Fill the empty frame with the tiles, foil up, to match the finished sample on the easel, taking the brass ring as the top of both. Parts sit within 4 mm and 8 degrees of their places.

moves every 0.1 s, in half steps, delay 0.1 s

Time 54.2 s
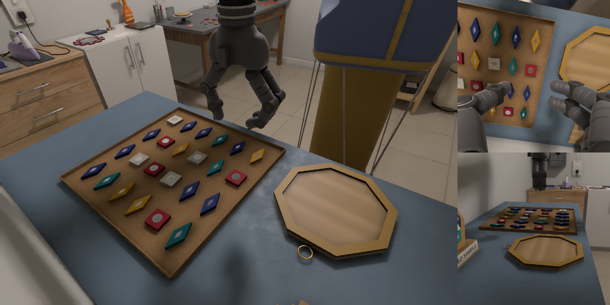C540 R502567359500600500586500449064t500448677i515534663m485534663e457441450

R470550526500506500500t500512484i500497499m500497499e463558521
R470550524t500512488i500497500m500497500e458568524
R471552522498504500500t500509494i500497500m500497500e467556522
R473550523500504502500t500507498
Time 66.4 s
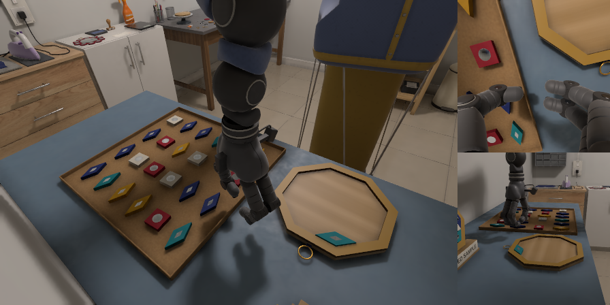C540 R502603333501600500558499419032t500472659i515526660m485527660e460472424

R441510526500464500500
R448512522500470500500e480512524
R459516518500476500500e477534522
R472518515500482502500e480538516
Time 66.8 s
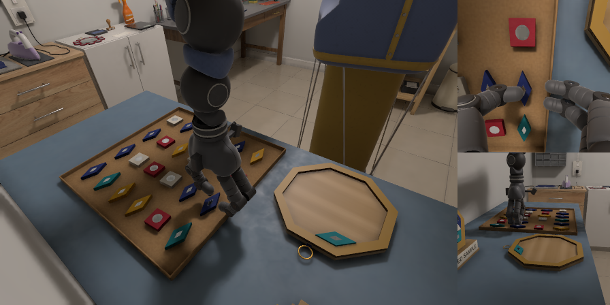C540 R487606339500600500579499438032t500472659i515526660m485527660e456471431

R482516508500490502500e488528508
R495512505
R500508502500498500500
R502506502
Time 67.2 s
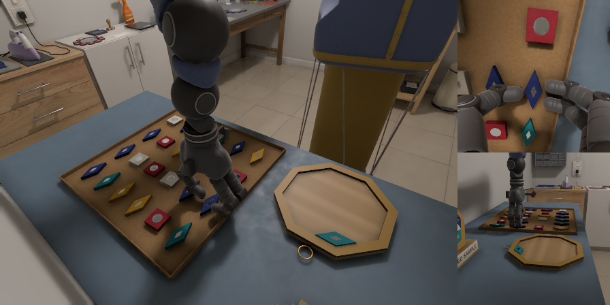C540 R484610340500600500583500444032t500472659i515526660m485527660e453476433

hold
R502500500
hold
hold
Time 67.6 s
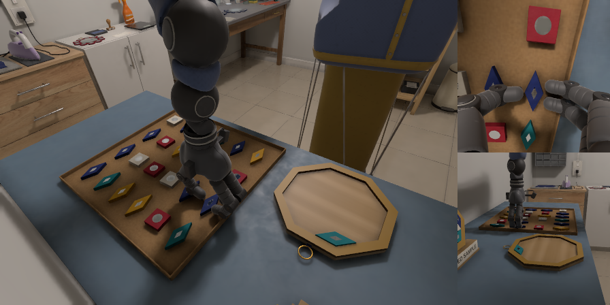C540 R484611340500600500583499444032t500472659i515526660m485527660e453477433

hold
Rt500505500i500496500m500495500
hold
Rt500504500i500496500m500495500
Rt500503500i500496500m500495500
Ri500496501
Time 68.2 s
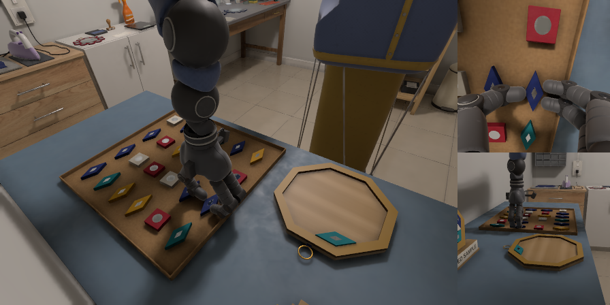C540 R484611340500600500583500444023t500477659i515523660m485522660e453477433

Rt500498499i500501500m500499500
Rt500503497i500498499m500497498
Rt500507496i500495497m500493497
R504494501t500511495i500491496m500490496
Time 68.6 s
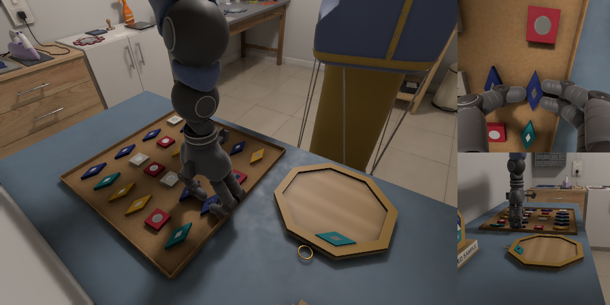C540 R484611340500600500583500444021t500477658i515521660m485521660e453477433

R504488501t500510496i500493497m500490496
R511480498
R521474496502502502500t500509496i500494498m500491496
R539470490502506502500t500508496i500495498m500492497
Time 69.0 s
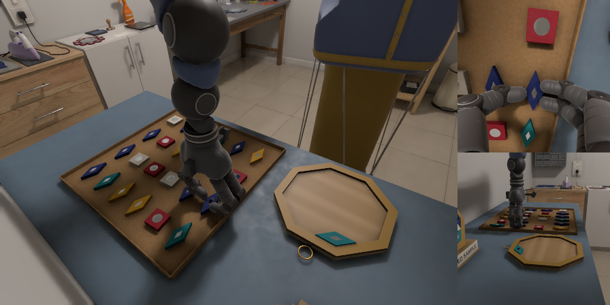C540 R484610340500600500583500444020t500477659i515519659m485521660e453476434

R561472484500510500500m500493497
R580474480500512500500t500507496i500496498e526494463
R596478473500516500500t500506497i500496499m500494497e535496450
R607480469500516500500i500497499e541498443
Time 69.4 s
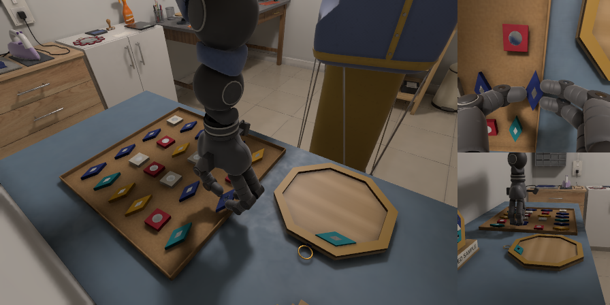C540 R493605338500600500580500440020t500477659i515519659m485521660e457474428

R613486471500516500500e543506440
R613488471500518500500e548508437
R611492470500518500500t500505497e550512437
R611492468500516498500m500495498e552510439
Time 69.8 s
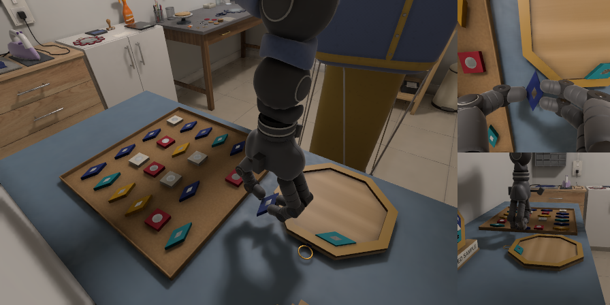C540 R518602331499600500571501429020t500477659i515519660m485521660e466473416

R611494468500516498500
R611496468498518500500
R611502470498518500500
R604504473500516500500e563518442
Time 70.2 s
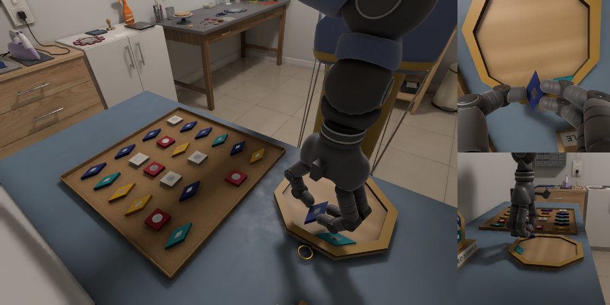C540 R541601324500600500561500421020t500477659i515519660m485521661e478475403

R591506476500514500500e560512449
R571510482498510500500
R550514488498506500500
R530514492500504500500
